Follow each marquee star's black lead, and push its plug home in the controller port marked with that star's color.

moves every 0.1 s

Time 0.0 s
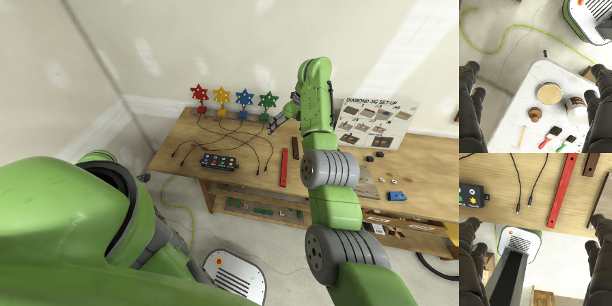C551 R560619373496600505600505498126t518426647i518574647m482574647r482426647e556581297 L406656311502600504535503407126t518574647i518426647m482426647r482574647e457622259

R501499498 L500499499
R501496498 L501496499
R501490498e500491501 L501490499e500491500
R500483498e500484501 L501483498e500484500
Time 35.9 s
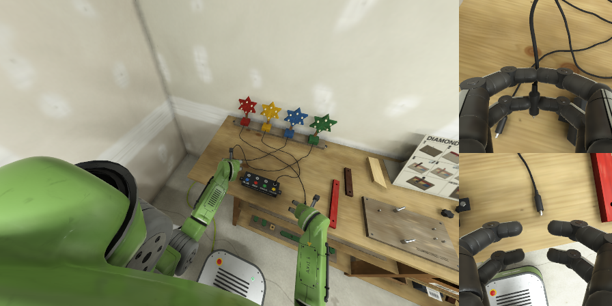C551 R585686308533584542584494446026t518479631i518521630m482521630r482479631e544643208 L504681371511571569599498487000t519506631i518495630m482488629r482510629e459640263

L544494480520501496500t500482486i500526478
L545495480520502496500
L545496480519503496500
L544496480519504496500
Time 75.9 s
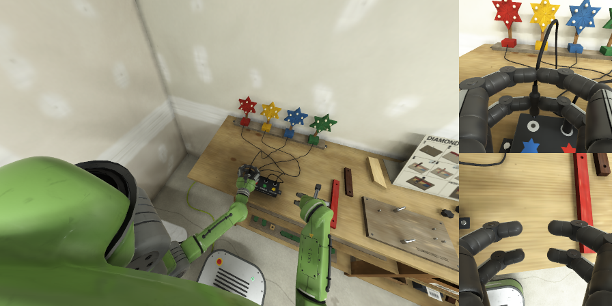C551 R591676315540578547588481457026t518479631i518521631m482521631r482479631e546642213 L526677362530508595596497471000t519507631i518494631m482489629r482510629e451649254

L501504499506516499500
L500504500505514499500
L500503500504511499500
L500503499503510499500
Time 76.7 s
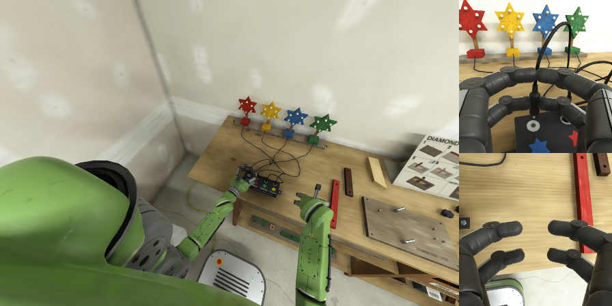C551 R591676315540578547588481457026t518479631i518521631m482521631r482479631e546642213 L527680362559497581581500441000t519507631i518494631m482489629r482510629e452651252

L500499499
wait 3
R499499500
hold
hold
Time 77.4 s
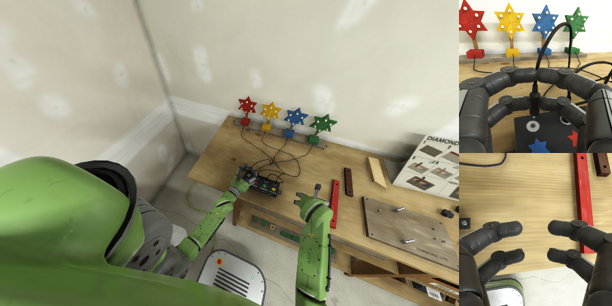C551 R591676316540578547588481457026t518479631i518521631m482521631r482479631e546642213 L527680362559497581581500441000t519507631i518494631m482489629r482510629e452651252

R499500499
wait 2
L499501499
L499503499
L499505500
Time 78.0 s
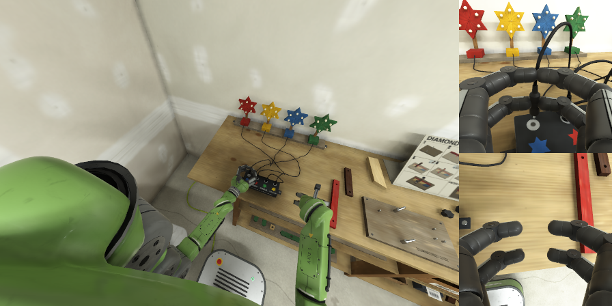C551 R591676316540578547588481457026t518479631i518521631m482521631r482479631e546642213 L527681362559497581581500441000t519507631i518494631m482489629r482510629e452651252

L499505500
L499504500
L499505499
L500505499
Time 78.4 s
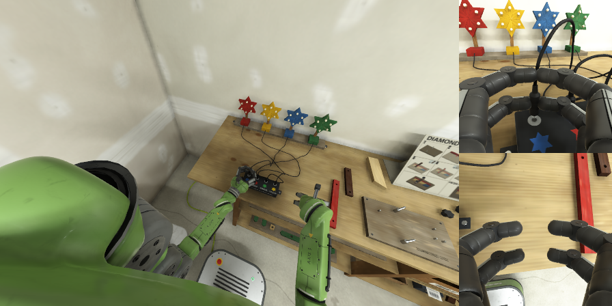C551 R591676316540578547588481457026t518479631i518521631m482521631r482479631e546642213 L527683362559497581581500441000t519507631i518494631m482489629r482510629e453651253

L500505499
L500505499
L500506500m500525483
L500508500
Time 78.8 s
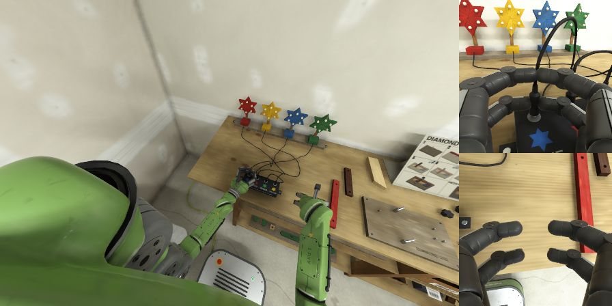C551 R591676316540578547588481457026t518479631i518521631m482521631r482479631e546642213 L527685363559497581581500441000t519507631i518494631m482489629r482510629e454651255

L500509499
L500510499
L499512499
L499513499
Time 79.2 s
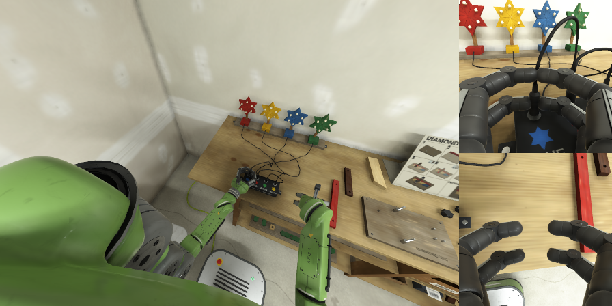C551 R591676316540578547588481457026t518479631i518521631m482521631r482479631e546642214 L527686363559497581581500441000t519507631i518494631m482489629r482510629e455651256

L500512500
L500514500
L500516500
L501501501499500500500
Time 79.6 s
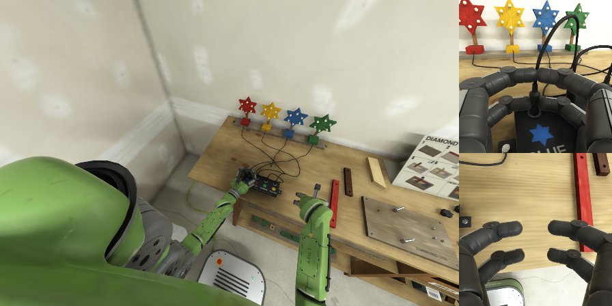C551 R591676316541578548588481457026t518479631i518521631m482521631r482479631e547643215 L527687364559496581581500441000t519507631i518494631m482488629r482510629e456651258

hold
L501501501
hold
hold
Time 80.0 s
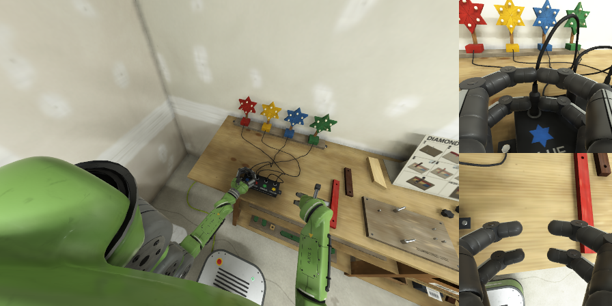C551 R591676316540578547588481457026t518479631i518521631m482521631r482479631e546642213 L527686363559497581581500441000t519507631i518494631m482489629r482510629e454651255

hold
L500500500500500500500
hold
hold
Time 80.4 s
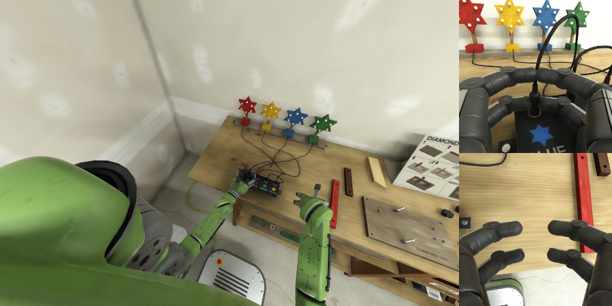C551 R591676316540578547588481457026t518479631i518521631m482521631r482479631e546642213 L527686363559497581581500441000t519507631i518494631m482489629r482510629e454651255

hold
L500499499500500500500
hold
L500500500
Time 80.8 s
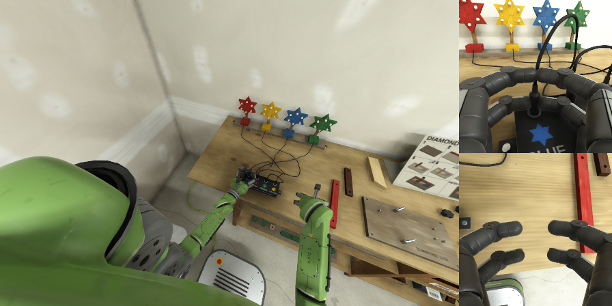C551 R591676316540578547588481457026t518479631i518521631m482521631r482479631e546642213 L527686362559498581581500441000t519507631i518494631m482489629r482510629e454651255

hold
hold
Lt500485488i500523481m500521486r500479486
Lt500497495i500508492m500509495r500492495
Lt500510499i500490498m500495500r500506500
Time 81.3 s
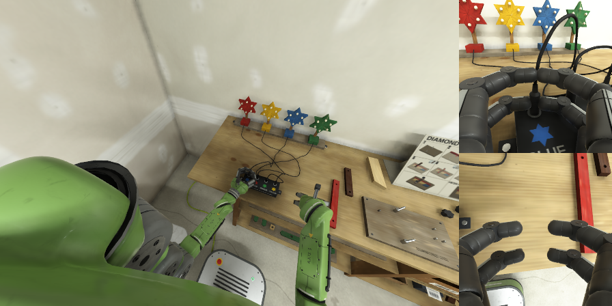C551 R591676316540578547588481457026t518479631i518521631m482521631r482479631e546642213 L527686363559497581581500441000t519508630i518494630m482488629r482511629e454651255

Lt500514501i500484500m500491502r500510502
Lt500515502i500482501m500489502r500512502
Lt500508501i500489502
Lt500502500i500496501m500497501r500503501
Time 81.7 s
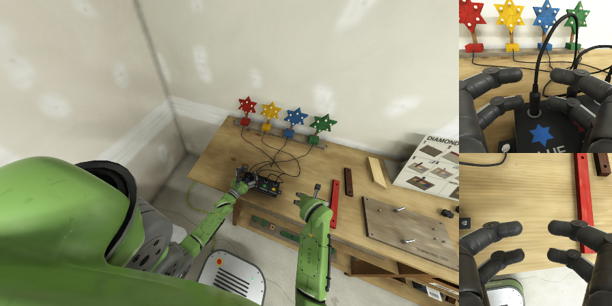C551 R591676315540578547588481457026t518479631i518521631m482521631r482479631e546642213 L527686362559497581581500441028t519522631i518478630m482479631r482521631e454651255

Lt500499500
Li500501500m500501500r500499500
Lt500499500
L496499495
L491500488
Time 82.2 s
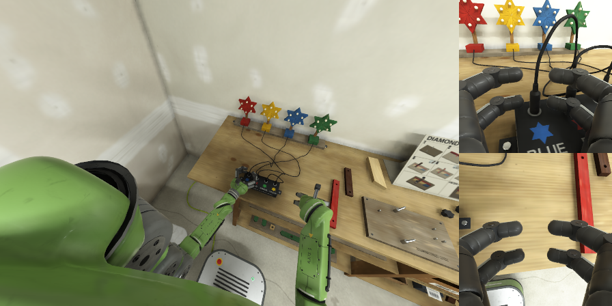C551 R591676315540578547588481457026t518479631i518521631m482521631r482479631e546642213 L526686361559497581581500441026t519521631i518479631m482479631r482521631e453651254

L485500482500499500500
L479499478500498500500
L471498480501495500500
L464498485501491500500
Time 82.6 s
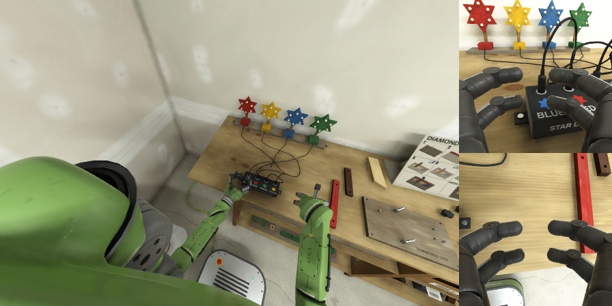C551 R591676316540578547588481457026t518479631i518521631m482521631r482479631e546642213 L518686354556498583583500444026t519521631i518479631m482479631r482521631e448649245

L462499494500487499500
L463499502500485499500
L467500508501486500500
L472500509501487500500
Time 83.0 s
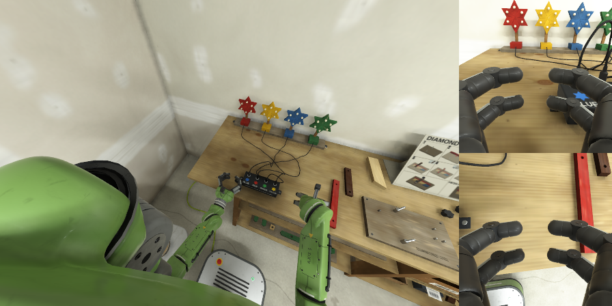C551 R591676316540578547588481457026t518479631i518521631m482521631r482479631e546642213 L501686355538497593593500462026t519521631i518479631m482479631r482521631e446648239

L478500508500489500500
L483500507500492500500
L489500505500495500500
L495500502
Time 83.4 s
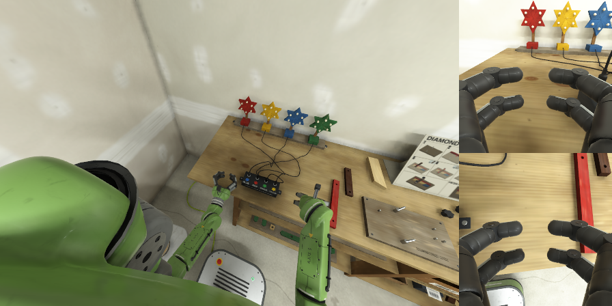C551 R591676316540578547588481457026t518479631i518521631m482521631r482479631e546642213 L495686357528497596596500472026t519521631i518479631m482479631r482521631e446648239

hold
hold
hold
hold
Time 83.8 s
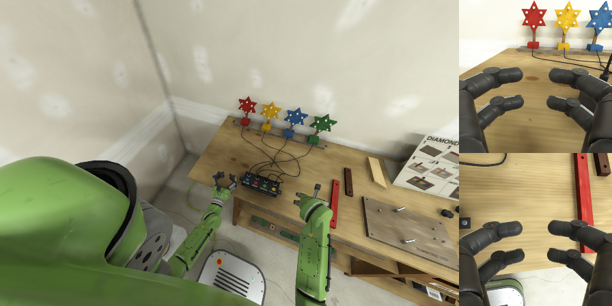C551 R591676316540578547588481457026t518479631i518521631m482521631r482479631e546642213 L494686357528497596596500472026t519521631i518479631m482479631r482521631e446648239

hold
hold
hold
hold
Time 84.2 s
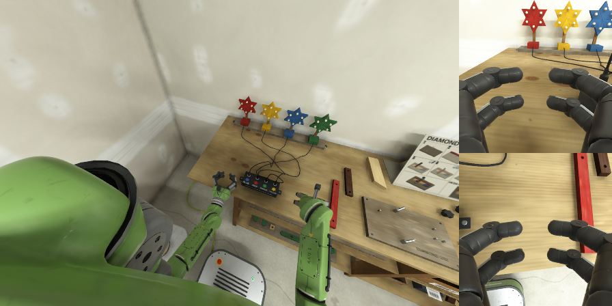C551 R591676316540578547588481457026t518479631i518521631m482521631r482479631e546642213 L494686357528497596596500472026t519521631i518479631m482479631r482521631e446648239

done
